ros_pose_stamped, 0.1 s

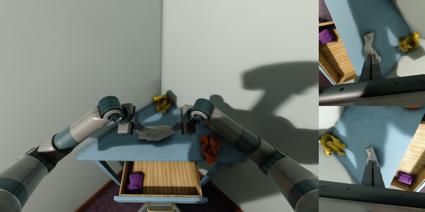R 530 -89 966, 28 27 -92, -96 1 -29, 2. L 511 98 996, 27 -28 -92, 96 -2 29, 2. Base. Head 0 49. Camera 134 0 1597, 66 0 -75, 0 -100 0
right_pose: {position: {x: 0.5302, y: -0.0892, z: 0.9656}, orientation: {x: -0.702, y: 0.684, z: -0.005, w: 0.200}}
right_gripper: {position: 0.0023}
left_pose: {position: {x: 0.5113, y: 0.0976, z: 0.9956}, orientation: {x: 0.714, y: 0.671, z: 0.005, w: 0.199}}
left_gripper: {position: 0.0017}
base: {forward: 0.0000, left: 0.0000, turn_left: 0.000}
head: {pan: 0.000, tilt: 0.848}

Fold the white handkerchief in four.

right_pose: {position: {x: 0.4907, y: -0.0892, z: 0.9290}, orientation: {x: -0.702, y: 0.689, z: 0.017, w: 0.178}}
right_gripper: {position: 0.0046}
left_pose: {position: {x: 0.4638, y: 0.0996, z: 0.9490}, orientation: {x: 0.714, y: 0.677, z: -0.018, w: 0.178}}
left_gripper: {position: 0.0000}
base: {forward: 0.0000, left: -0.0001, turn_left: 0.000}
